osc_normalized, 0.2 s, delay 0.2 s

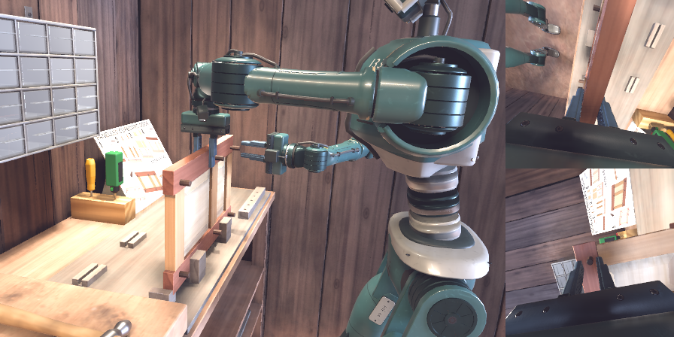R 433 -265 1035, 97 -22 0, 0 0 -100, 24. L 495 -73 1035, 0 0 -100, 100 -1 0, 24. Base. Camera 191 906 1279, 18 -95 -24, -98 -20 5

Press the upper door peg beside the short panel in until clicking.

[0.000, 0.000, 0.000, 0.000, 0.000, 0.000, 1.00, 0.000, 0.000, 0.000, 0.000, 0.000, 0.000, 1.00, 0.000, 0.000, 0.000]
